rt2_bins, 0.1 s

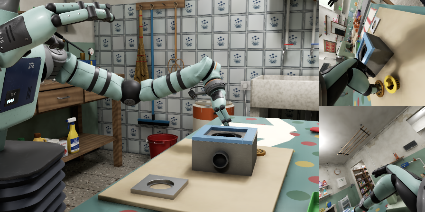R 423 -398 353, 47 88 -3, 81 -42 42, 81, tips 13 -10 103, 18 89 104, 3 90 105. L 678 206 87, 41 -1 -91, 0 100 -1, 12, tips 13 -22 104, 13 -56 105, 5 -37 63. Camera 581 -894 326, -10 98 -16, 100 10 -1

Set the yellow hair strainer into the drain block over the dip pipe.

0 128 128 128 128 128 128 0 128 128 128 128 128 128 128 128 128 128 130 125 128 128 128 217 128 128 128 128 128 128 128 128 128
